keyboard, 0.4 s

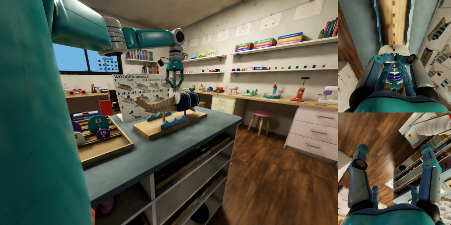R 353 -91 -64, 0 100 0, -62 0 78, 126, tips 0 -73 123, 72 0 123, 0 72 123, -72 0 123. L 28 44 601, 0 100 2, -100 0 7, 6, tips 0 9 122, 9 0 122, 0 -10 122, -10 0 123. Base. Head 52 17. Camera 1088, 0 30 95, 100 0 0

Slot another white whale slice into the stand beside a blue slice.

L> f26 x6 index 0 1 0
